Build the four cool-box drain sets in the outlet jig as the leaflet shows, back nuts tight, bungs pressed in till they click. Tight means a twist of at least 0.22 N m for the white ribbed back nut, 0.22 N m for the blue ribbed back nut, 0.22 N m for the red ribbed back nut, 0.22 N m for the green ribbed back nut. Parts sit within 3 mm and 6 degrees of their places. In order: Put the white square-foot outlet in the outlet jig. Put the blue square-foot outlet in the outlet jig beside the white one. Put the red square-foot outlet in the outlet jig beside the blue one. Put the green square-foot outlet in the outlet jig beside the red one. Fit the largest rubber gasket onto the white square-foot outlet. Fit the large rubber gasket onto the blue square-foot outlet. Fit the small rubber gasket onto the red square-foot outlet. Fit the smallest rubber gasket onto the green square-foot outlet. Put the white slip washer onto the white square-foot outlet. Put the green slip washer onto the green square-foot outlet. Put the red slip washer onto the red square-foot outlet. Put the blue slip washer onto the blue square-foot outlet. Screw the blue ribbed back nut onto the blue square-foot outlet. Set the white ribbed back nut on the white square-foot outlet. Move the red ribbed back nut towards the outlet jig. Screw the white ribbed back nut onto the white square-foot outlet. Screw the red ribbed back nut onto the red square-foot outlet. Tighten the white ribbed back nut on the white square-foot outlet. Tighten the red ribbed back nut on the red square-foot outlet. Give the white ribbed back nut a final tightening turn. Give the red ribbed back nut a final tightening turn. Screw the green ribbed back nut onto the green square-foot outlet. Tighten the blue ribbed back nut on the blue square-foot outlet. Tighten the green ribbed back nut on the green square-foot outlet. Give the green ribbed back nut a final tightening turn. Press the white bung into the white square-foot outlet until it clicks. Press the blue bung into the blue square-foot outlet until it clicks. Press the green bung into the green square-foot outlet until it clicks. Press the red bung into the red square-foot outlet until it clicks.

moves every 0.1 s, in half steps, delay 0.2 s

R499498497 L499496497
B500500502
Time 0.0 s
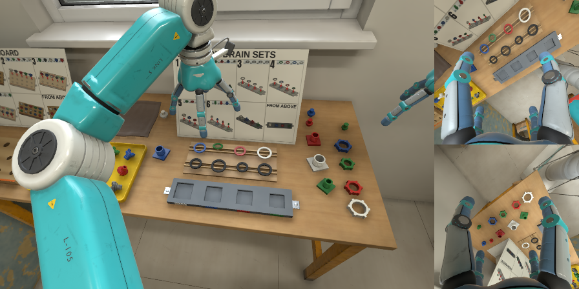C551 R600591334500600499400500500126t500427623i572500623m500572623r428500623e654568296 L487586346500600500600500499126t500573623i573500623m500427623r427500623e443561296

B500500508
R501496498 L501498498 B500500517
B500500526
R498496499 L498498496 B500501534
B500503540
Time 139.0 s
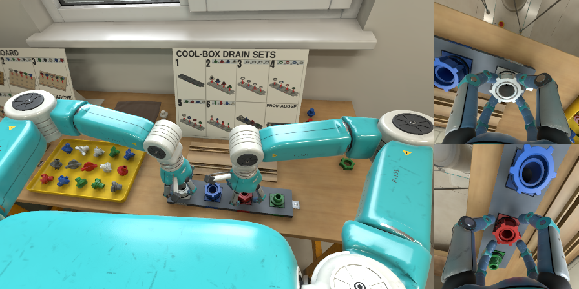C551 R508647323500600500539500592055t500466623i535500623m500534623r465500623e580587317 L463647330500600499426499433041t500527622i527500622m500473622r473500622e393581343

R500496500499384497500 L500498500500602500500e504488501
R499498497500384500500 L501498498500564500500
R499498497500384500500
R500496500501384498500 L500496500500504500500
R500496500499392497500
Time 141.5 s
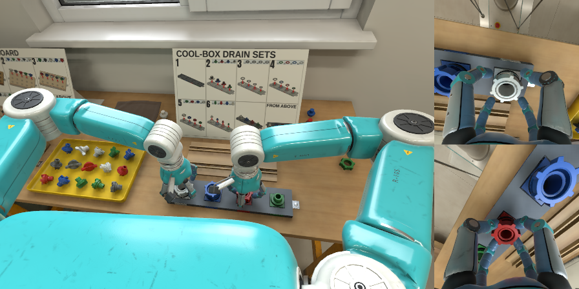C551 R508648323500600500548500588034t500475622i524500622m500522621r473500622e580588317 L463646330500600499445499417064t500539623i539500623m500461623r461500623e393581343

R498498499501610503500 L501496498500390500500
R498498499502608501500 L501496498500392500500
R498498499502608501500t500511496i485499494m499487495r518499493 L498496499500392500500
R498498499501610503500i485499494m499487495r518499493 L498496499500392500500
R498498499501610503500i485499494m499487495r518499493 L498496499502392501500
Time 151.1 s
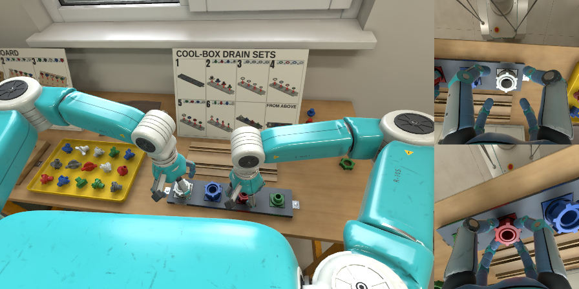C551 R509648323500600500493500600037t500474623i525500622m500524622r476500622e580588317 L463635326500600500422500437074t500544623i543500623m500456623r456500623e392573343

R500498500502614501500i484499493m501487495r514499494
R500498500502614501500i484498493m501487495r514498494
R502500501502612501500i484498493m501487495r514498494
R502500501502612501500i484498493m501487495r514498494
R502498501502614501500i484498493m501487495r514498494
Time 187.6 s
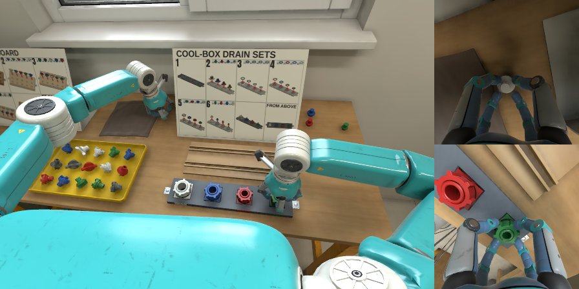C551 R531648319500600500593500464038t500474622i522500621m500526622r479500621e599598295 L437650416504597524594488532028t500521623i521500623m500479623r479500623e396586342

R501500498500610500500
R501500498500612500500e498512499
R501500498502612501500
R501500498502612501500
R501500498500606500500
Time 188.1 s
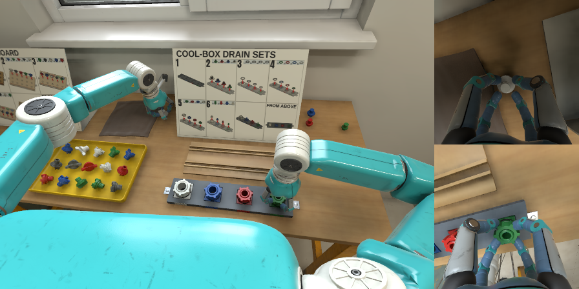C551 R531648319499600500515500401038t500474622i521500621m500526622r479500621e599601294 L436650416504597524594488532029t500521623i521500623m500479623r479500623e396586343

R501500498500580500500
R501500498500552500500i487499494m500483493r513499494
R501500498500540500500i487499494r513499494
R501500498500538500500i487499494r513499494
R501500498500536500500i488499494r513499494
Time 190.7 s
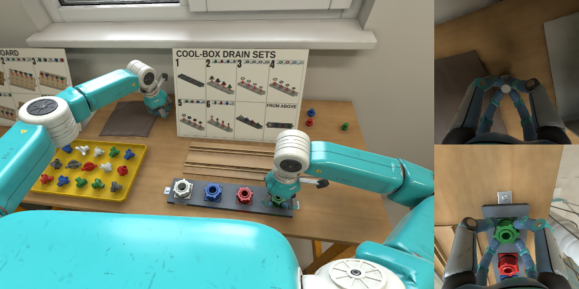C551 R531648319500600500417500445048t500469622i526500621m500531622r473500621e598603294 L437650417504597524594488533016t500514624i517500624m500484623r484500623e397586342

R499462497m500503501r496500501 L499472497
R508460503t500499500 L502448489t500493496i489500494m500509495r509500495
R531466515503498499500 L505432463t500495497i491500495m500507497r506500497
R557478530506498499500i501500500r499500500 L508434436
R577488543506498499500 L512452408t500494497i489500494m500509496r508500496
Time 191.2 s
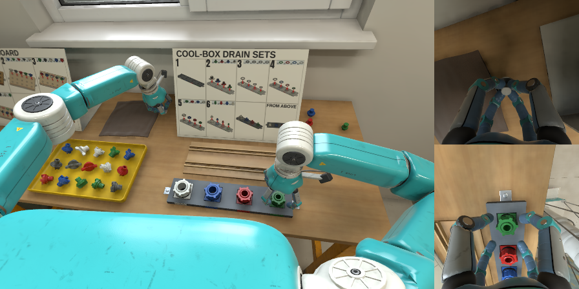C551 R533641320500600500417500444062t500463623i537500623m500538623r463500623e600598293 L437643415504597524594488533009t500512621i512500621m500489620r490500620e391580343

R588494555506496499500 L517474389t500492496i487500493m500511494r510500494
R592496567508496498500 L521486380498500499500t500491495i485501492m500513493r512501493
R592498579509496497500 L528492377
R585498589509498497500 L533492376r512501493
R576500595508498498500 L536492378i486501492r512501493
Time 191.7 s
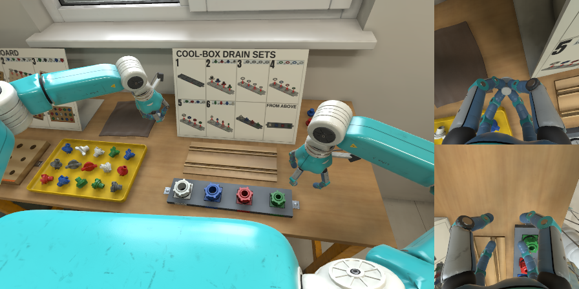C551 R555639336501600506418504442062t500462623i537500623m500538623r463500623e607591282 L441634387504597525594488533009t500512621i512500621m500489621r490500620e375571339

R565500602508496498500 L541492379
R556498608509496497500 L544492381
R543498614511496498500 L548492383
R531498618511496498500 L550494387t500493497i488501494m501510495r509501496e557490511
R518498622509496497500 L551496397t500495498i491501496m501507497r506501497e564490511
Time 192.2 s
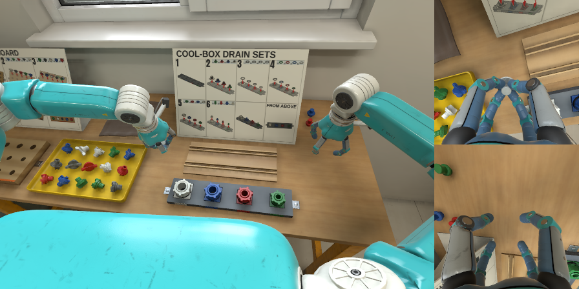C551 R574640364502599513420510440062t500462623i537500623m500538623r463500623e601593292 L451633354504597525594488533009t500512621i512500621m500489621r490500620e379568340

R510500621509498497500 L545500410i491501496m501507497r506501497e566498509
R501502613509498497500 L534508434i491502495m501507496r507502496e552504508
R493504598509496497500 L524512456i491502495m501507496r507502496
R490510574 L513508477498500499500i491502495m501507496r507502496
R490512548 Li491502495m501507496r507502496
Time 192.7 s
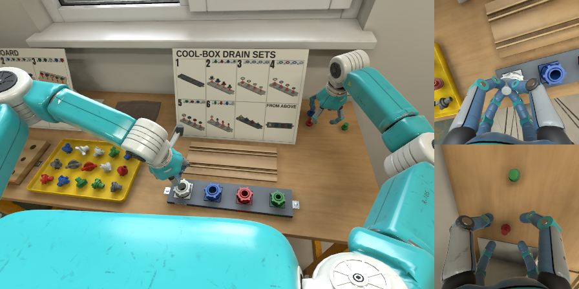C551 R579641395503598521422516439062t500462623i537500623m500538623r463500623e582593314 L462634331504597525594488533009t500512621i512500621m500489621r489500621e394568342

R492506523504500498500 Li491502495m501507496r507502496
Li491502495m501507496r507502496
Li491502495m501507496r507502496
Li491502495m502507496r507502496
Li491502495m502507496r507502496
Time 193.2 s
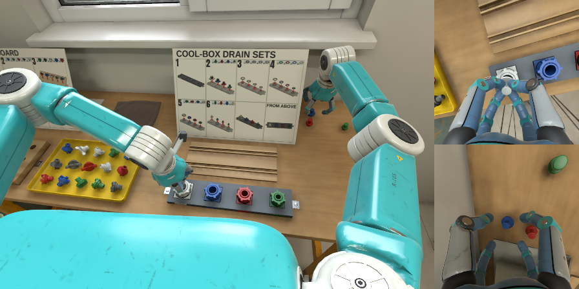C551 R578644404505597524423518439062t500462623i537500623m500538623r463500623e575592319 L463635329504597524594488533009t500512621i512500621m500489621r489500621e394568342

Rt500501500i499500500m500499500r501500500 Li491502495m502507496r507502496
R497508501504500501500t500509500i491500500m500490500r509500500 L501500498492500502500i491502495m502507496r507502496
R496524502512500500500t500512500i488500500m500488500r512500500 L500508500477500502500i491502495m502507496r507502496
R497532505513500499500t500512500i488500500m500487500r512500500 L499512502473500501500i491502496m502507497r507502497
R500530507t500502499i498500499m500497499r503500499 L499514502476500501500i491502496m502507497r507502497
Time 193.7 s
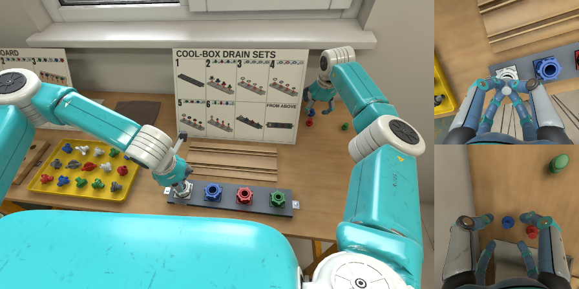C551 R577645405505596526423520439053t500467623i534500623m500534624r466500623e577595318 L463636329503598519594490533009t500512621i512500621m500489621r489500621e393570342

R500520507t500506498i492500497m500491497r508500497 L500512500483500501500i491502496m502507497r507502497
Rt500504500i496500500m500496500r504500500 L498510499i491503495m502507496r507503496
Rt500503501i497500501r503500501 L499506497t500494497i491503495m502507496r507503496
R499496497t500502501i498500501m500499501r502500501 L499506497i491503495m502507496r507503496
Rt500503499i495500499m500494498r505500499 L501508498i491503496m502507496r507503496
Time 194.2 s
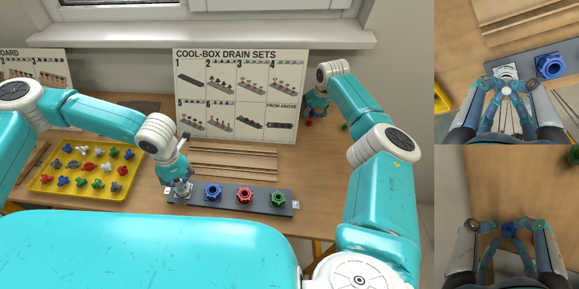C551 R577652407505595530423523440031t500478622i523500622m500522623r477500622e575597318 L463640330502600503594497534009t500512621i512500621m500489621r489500621e391574343

Rt500509496i487500495m500486494r513500495 L500508500i491503496m502507497r507503497
Rt500500501i500500501m500501500r500500501 L499508497i491503496m502507497r507503497
Rt500498502m500504502 L499508497i491503496m502507497r507503497
Rt500496502r494500502 L499506497i491503496m502507496r507503496
L500508500i490503495m502508496r508503496
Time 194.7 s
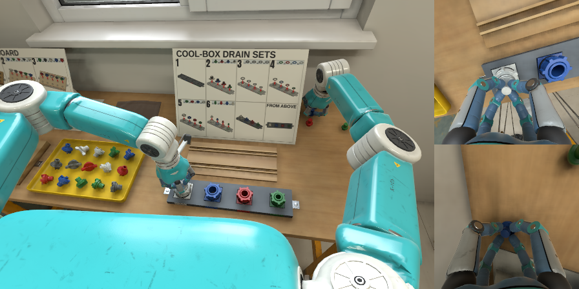C551 R577652407505595530423523440020t500482622i517500621m500516621r483500622e576597318 L463642329502600503594497534009t500512621i512500621m500489621r489500621e392576343

Rt500499500i501500500 L498510499t500492496i488503494m502510495r509503495
Rr499500500 L498514499t500491495i487503493m502511494r511503494
Li486503492m502512493r512503493
L498516499i485500491m500514492r513500492
L498512499i485500492
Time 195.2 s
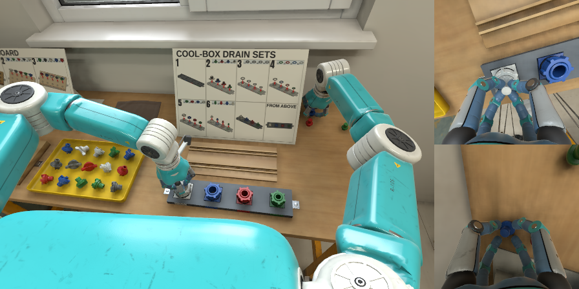C551 R577652406505595530423523440028t500479623i521500623m500521623r479500623e575597318 L463643330503600504594496534009t500512621i512500621m500489620r490500620e392576343

L498508499
L498506499
hold
hold
hold
L500498500500500500500
R501496498
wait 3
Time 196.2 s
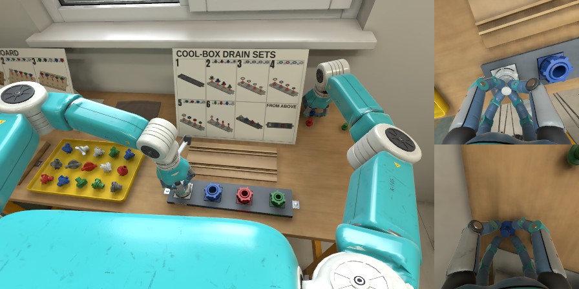C551 R577651406505595530423523440028t500479623i521500623m500521623r479500623e576597318 L463643330503600504594496534009t500512621i512500621m500490620r490500620e392576343

R502498501500498500500t500508500i492500500m500492500r507500500 L499500497t500495497i492500496m500507496r507500496
R503498502t500505499i496500499m500497499r504500499 L499502497500498500500t500499500i499500500m500501500r501500500
Rt500506497i491500496m500491496r508500497 Lt500501500i501500500m500499500r499500500
Rt500505500i494500500m500495500r504500500 Lt500503500i503500500m500497500r497500500
Rt500503501i497500501m500497501 Lt500504500i504500500m500496500r496500500
R502494497t500500502i499500502m500504502 L498500499t500509501i509500501m500491501r490500501
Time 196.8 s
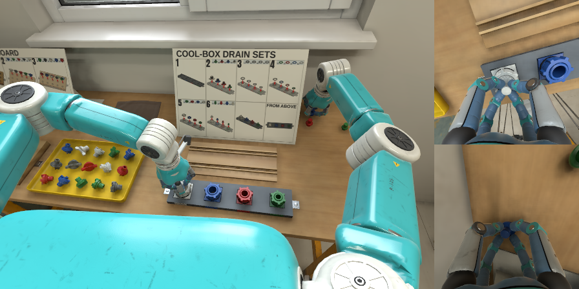C551 R578652407505595530424523439016t500485622i515500621m500515621r485500621e575597318 L463643330503600504594496535010t500512621i513500621m500489620r489500621e392576343

R507482486497504505500t500502499i498500499m500498499r502500499 L499488497t500517502i517500502m500482502r482500502
R512466470494508513500t500507496i490500495m500490495r510500495 L499474497t500519502i519500503m500479503r479500503
R511454443490506520500t500512493i484500490m500482490r516500491 L499458497t500510501i511500502m500487502r487500502
R504454414486500525500t500512493i483500489m500483490r517500490 L495450497t500502501i503500501m500496501r496500501
R481464397491484521500i484500490 L473458494499500502500
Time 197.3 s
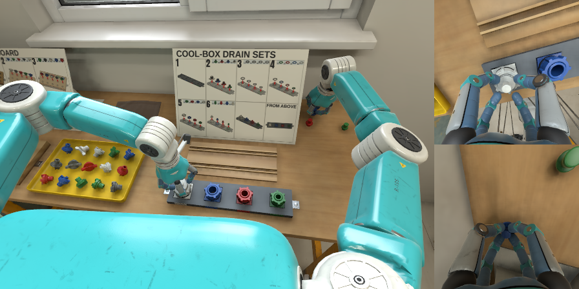C551 R579647402500596527420516442011t500487623i512500622m500512622r487500622e582595314 L463639330503600504594496535045t500530623i529500623m500472622r472500622e391573342

R459476390498470513500i485500491m500485491 L447470494498500503500t500498500
R435482391507456504500 L424484491496500502500t500499500
R415484399514444497500 L412496488496500502500
R400486411517442492500 L423506490496500502500
R392486420519446489500 L447514494
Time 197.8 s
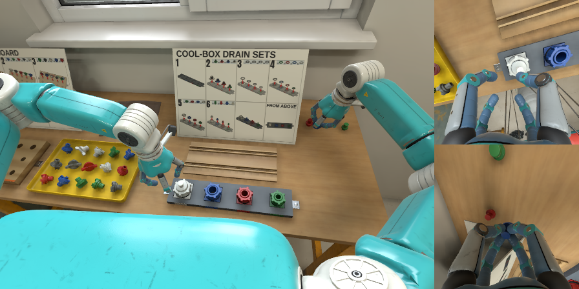C551 R569639375483596523436507423010t500488622i511500621m500511621r487500622e601596293 L450632328501600502594498535046t500529623i530500623m500470623r470500623e376569339

R387488429519454486500 L473512497
R384492436515464484500 L492502497499500502500
R382494440512476486500
R381496441507488490500 L500496500
R382498440503498492500
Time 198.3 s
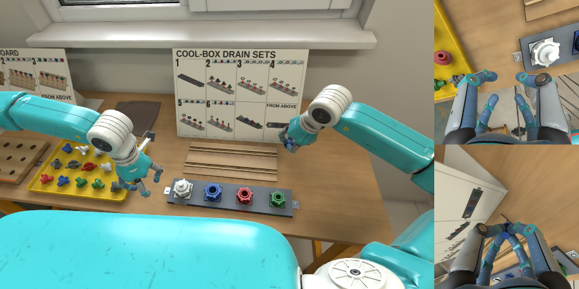C551 R539637356484594531476527407010t500488622i510500621m500511621r487500622e600598293 L440634327500600500594500535045t500529623i530500623m500470623r470500623e369571337

R383498438501504496500i486499492r516499491
R384496436497510501500
R388492434493514503500e404506578
R396490437493516503500e408470576
R407490442493514503500e413450567
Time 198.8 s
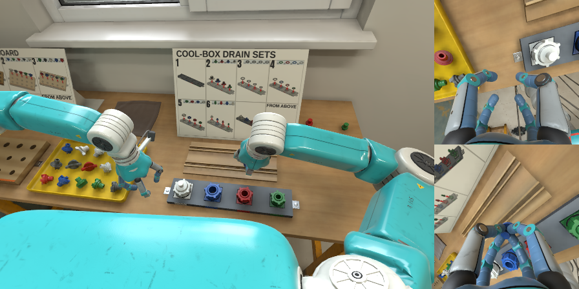C551 R506637339489594532475529407010t500488622i510500621m500511621r487500622e579604314 L440634327500600500594500535045t500529623i530500623m500470623r470500623e369571337

R428496453495512504500e427468546
R448504466495508504500i486499492r516499491e446486527
R472502481i486499492m499486492r516499491e472492513
Ri486499492m499486492r516499491
Ri486498492m499486492r516498490
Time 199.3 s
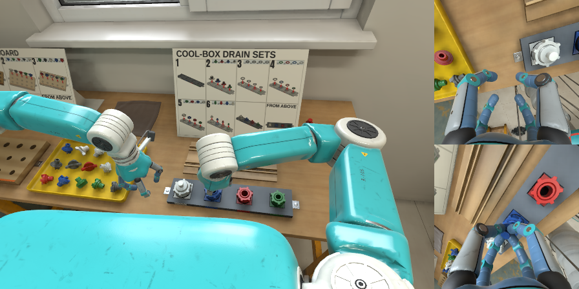C551 R486637327490595529465524409010t500488622i510500621m500511621r487500622e561597325 L440634327500600500594500535045t500529623i530500623m500470623r470500623e369570337

Ri486498492m499486492r516498490
R500498500i486498492m499486492r516498490
R500508500496500499500i486498493m499486492r516498491
R498516499494500498500i486498493m499486492r516498491
R498518499i486498493m499486492r516498491
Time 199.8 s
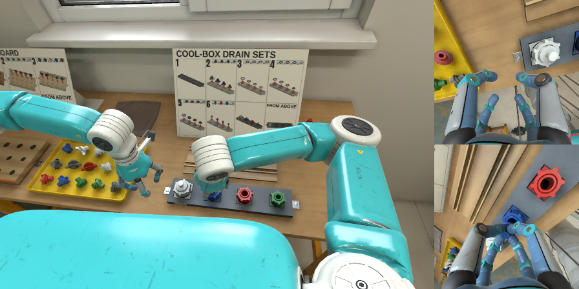C551 R486637326489595528465523409010t500488622i510500621m500511621r487500621e562597325 L440634327500600500594500535045t500529623i530500623m500470623r470500623e369570337

R499514497498500499500i487498492m499485492r516498491
R501510498i487498492m499485492r516498491
R500508500i487498492m499485492r516498491
R500508500i487498493m499486492r516498491
R500510500i487498493m499486492r516498491
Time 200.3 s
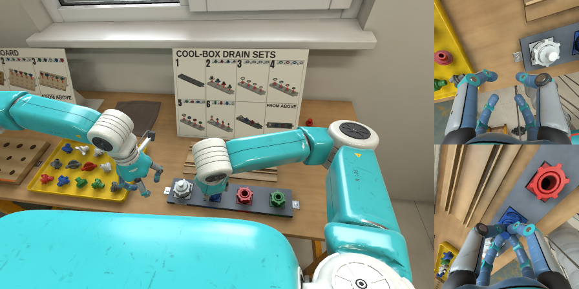C551 R486642326490596525465521409010t500488622i510500621m500511621r487500622e561600324 L440634327500600500594500535045t500529623i530500623m500470623r470500623e369570337

R500512500i487498493m499486492r516498491
R500512500i487498493m499486492r516498491
R500514500i487497493m499486492r516498490
R500514500i487497493m499486492r516497490
Ri487497493m499486492r516497490
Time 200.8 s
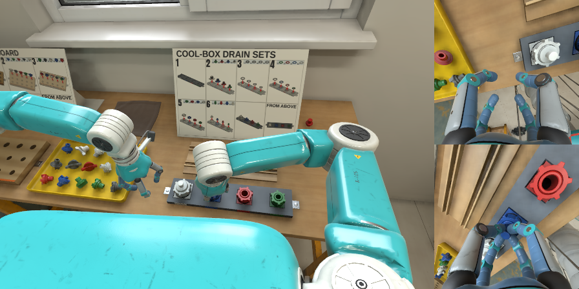C551 R486643326490596526465521409009t500488622i510500621m500511621r487500621e562601324 L440634327500600500594500535045t500529623i530500623m500470623r470500623e369570337

Ri485500491m500485492r516500491
R500508500
R500504500
R500502500
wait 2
R500498500
hold
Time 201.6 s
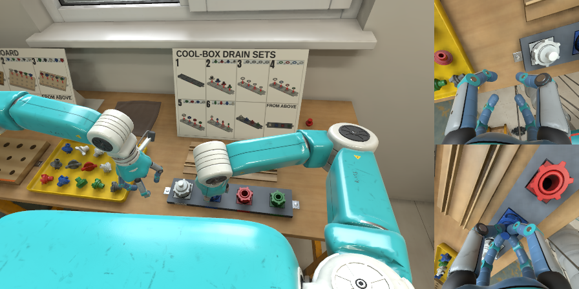C551 R486644326490596525465521409009t500488622i510500621m500511620r487500621e562601324 L440634327500600500594500535045t500529623i530500623m500470623r470500623e369570337

hold
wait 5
Rt500508495i489500494m500488494r512500494
R501502498t500503498i496500498m500496498r504500498
Rt500499500i501500500m500501500r499500500
Rt500498500i502500500m500502500r498500500
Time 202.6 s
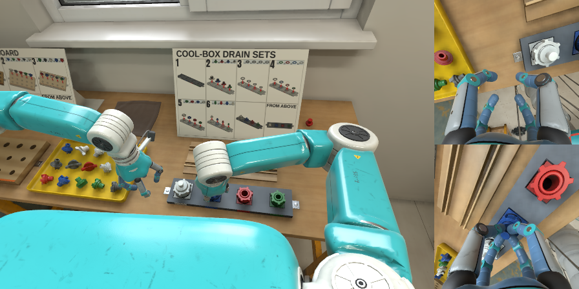C551 R486644326490596526465521409010t500487622i510500621m500511621r487500621e562601324 L440634327500600500594500535045t500529623i530500623m500470623r470500623e369570337

R500500500t500497500i504500500m500504500r497500500
R501498498t500496500i505500501m500505501r496500500
R501484496t500487501i517500503m500517503r487500501
R502470494t500487501i521500503m500521503
R502456494i515500502m500515502r490500501
R506448494500498500500i506500501m500506501e503452509
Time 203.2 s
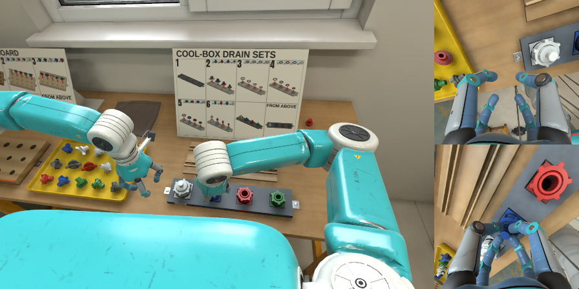C551 R486642326490596525465520409028t500478623i520500622m500520622r478500622e561600324 L440634327500600500594500535045t500529623i530500623m500470623r470500623e369570337

R526458507499498497500e528440501
R553474525498498496500t500499500e561456483
R578490539495498497500m500499500
R594500550495496497500
R603504555496496495500
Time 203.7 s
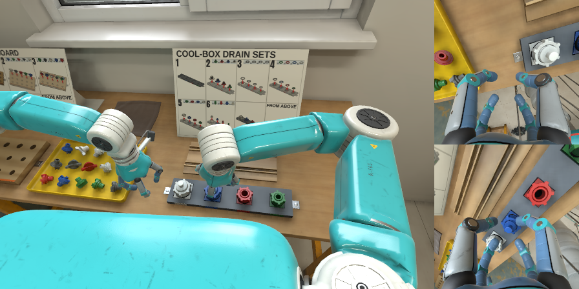C551 R494633329492597524467520408045t500471623i529500623m500530623r471500623e573589321 L440634327500600500594500535045t500529623i530500623m500470623r470500623e369570337

R607504555496496495500
R609506557494496494500
R609506557494496494500
R607506555496496495500
R607506555496496495500
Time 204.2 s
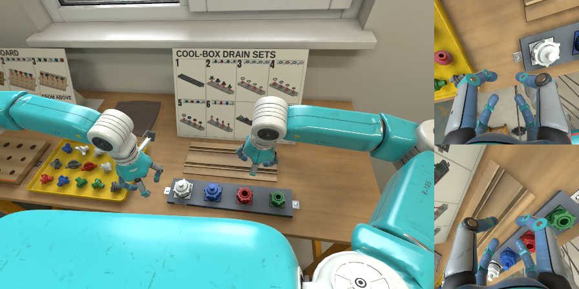C551 R523635345495598519471516406045t500471623i529500623m500530623r471500623e593586305 L440634327500600500594500535045t500529623i530500623m500470623r470500623e369570337

R609504557494496494500
R608504558496496495500
R606506557496496495500
R607506555494496494500
R607506555493496496500
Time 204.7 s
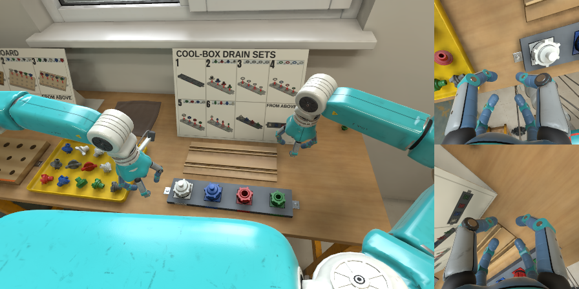C551 R553638360498599514475513404045t500471623i529500623m500530623r471500623e600584297 L440634327500600500594500535045t500529623i530500623m500470623r470500623e369570337

R607504555496496495500
R607506555496496495500
R604506556496496495500
R595506552496496495500
R585508546496496495500
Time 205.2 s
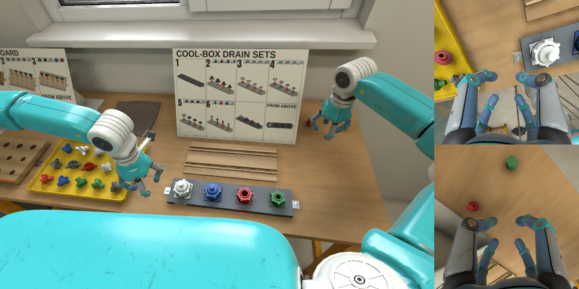C551 R583641376502600508479508403045t500471623i529500623m500530623r471500623e596585302 L440634327500600500594500535045t500529623i530500623m500470623r470500623e369570337

R564514534
R541518522499498497500
R521510511
hold
hold
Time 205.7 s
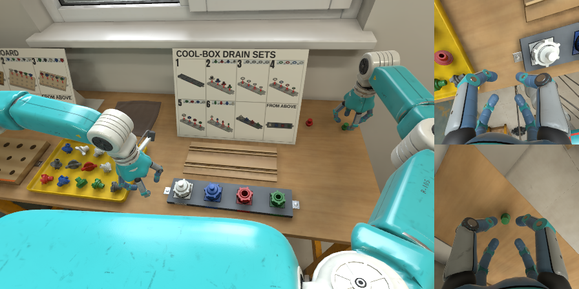C551 R601645385504600505482506402045t500471623i529500623m500529623r471500623e587587311 L440634327500600500594500535045t500529623i530500623m500470623r470500623e369570337

hold
R500512500t500504500i495500500m500496500r503500500
R501526503t500505500m500495500r504500500
R499528504t500505500i494500500
R501522503t500505500i495500500m500495500r504500500
